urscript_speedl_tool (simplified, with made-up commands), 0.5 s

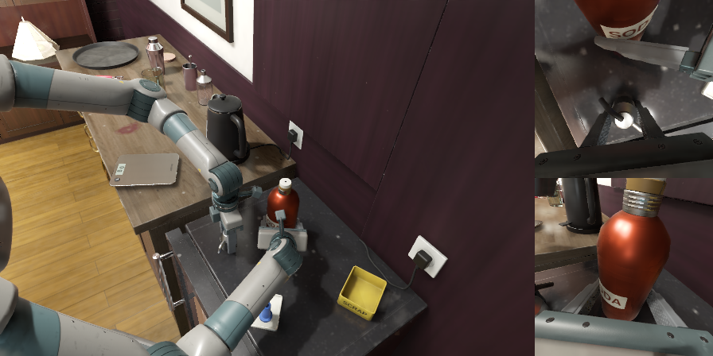R 77 805 680, 4 51 86, 100 0 -4, 89. L -81 837 623, 0 100 0, 41 0 -91, 49. Base. Camera 855, 3 68 74, 100 -4 0

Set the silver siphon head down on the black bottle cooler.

right: speedl(in_tool([0.000, 0.000, 0.000, 0.00, 0.00, 0.00]), a=5)
right: rq_move(98)
left: speedl(in_tool([0.000, 0.000, 0.001, -0.02, 0.00, 0.00]), a=5)
left: rq_move(110)
set_base([0.000, 0.000, 0.000])
